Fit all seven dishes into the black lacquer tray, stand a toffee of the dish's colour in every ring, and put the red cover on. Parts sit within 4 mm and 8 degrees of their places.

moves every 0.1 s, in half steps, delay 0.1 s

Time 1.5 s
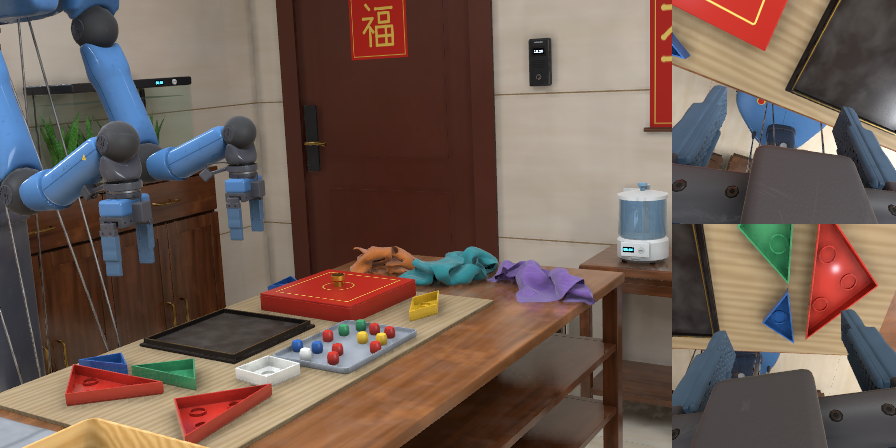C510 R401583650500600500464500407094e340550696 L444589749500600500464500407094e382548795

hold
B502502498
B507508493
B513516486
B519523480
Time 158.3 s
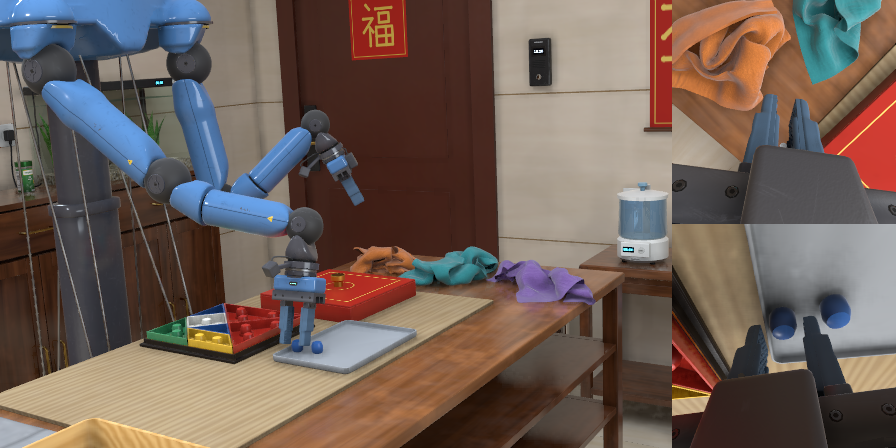C510 R472630670486596474588500453033e409550713 L510586828544590501498502400014e420580827

hold
hold
R498498500
R498486500
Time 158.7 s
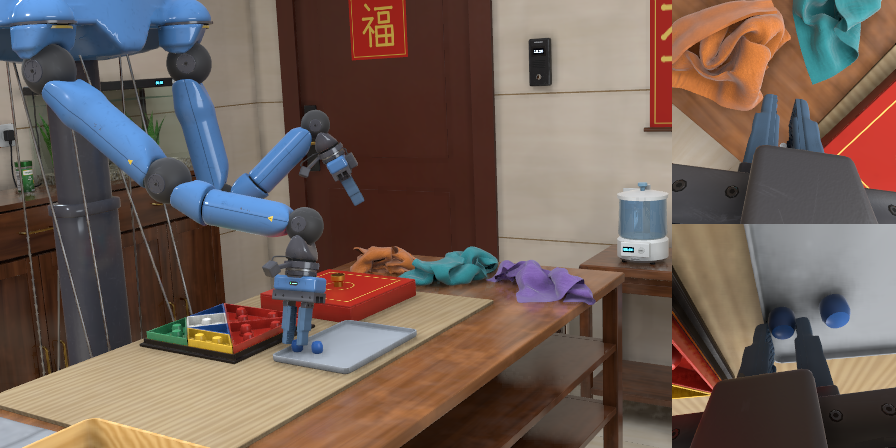C510 R472630670486596474588500453022e409550713 L511586828544590501498502400014e420580827

R498472502
R492456506
R478448514
R452460529500502500500
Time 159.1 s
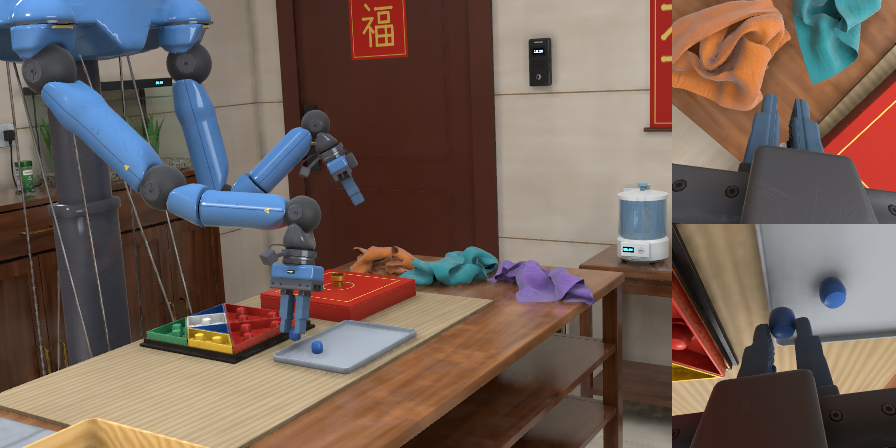C510 R471623671487596474588500453022e406554714 L511586828544590501498502400014e420580827

R427480543500506502500
R411494551500508502500
R405500557500510502500
R403504559500510502500
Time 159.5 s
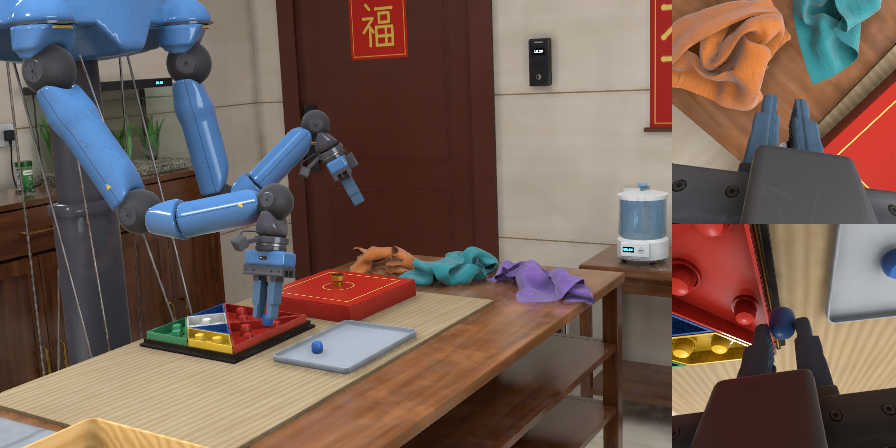C510 R455618681486596475586499449022e391567721 L511586828544590501498502400014e420580827

R405504557500508502500
R411506553500506502500
R421508547500506502500
R443506533
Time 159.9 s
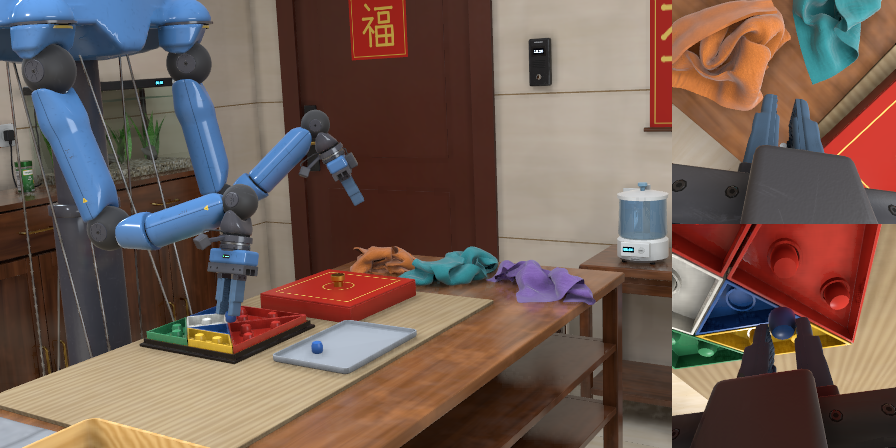C510 R435619693484596475583499444022e371577730 L510586828544590501498502400014e420580827

R466504521500502500500
R484502510
hold
hold
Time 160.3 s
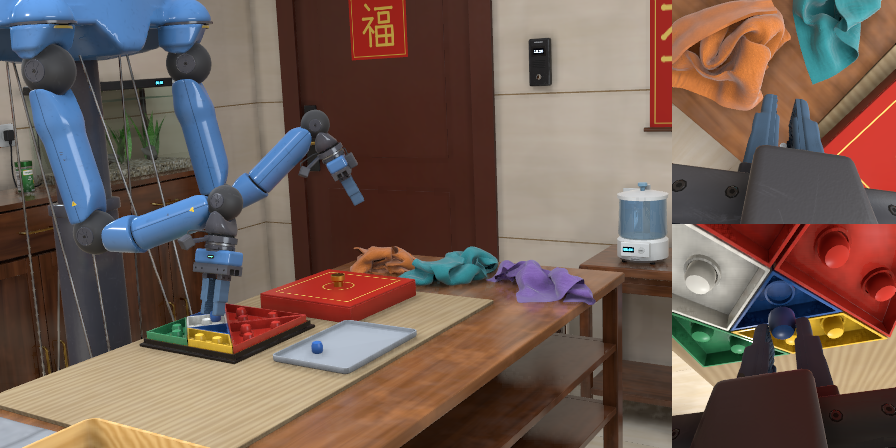C510 R429620697484596475582499443022e363579733 L510586828544590501498502400014e420580827

hold
hold
R500510500
R500522500
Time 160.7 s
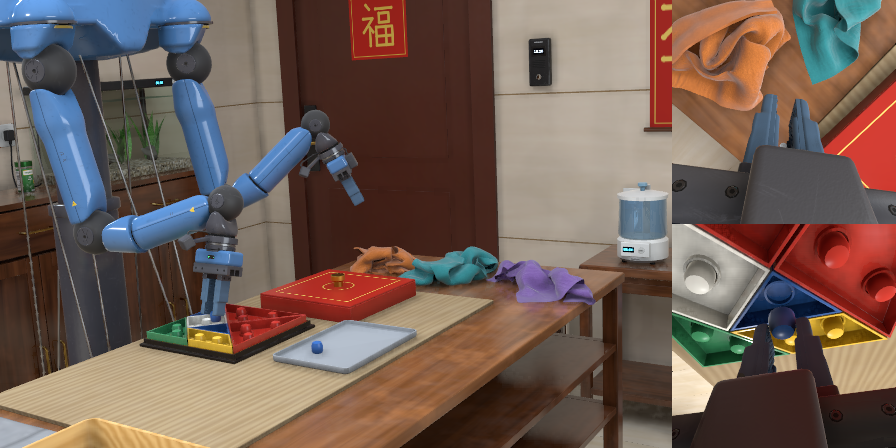C510 R429620697484596475582499443022e363579733 L511586828544590501498502400014e420580827

R500528498
R500530498500502500500
R498526500
R498516500500500500510
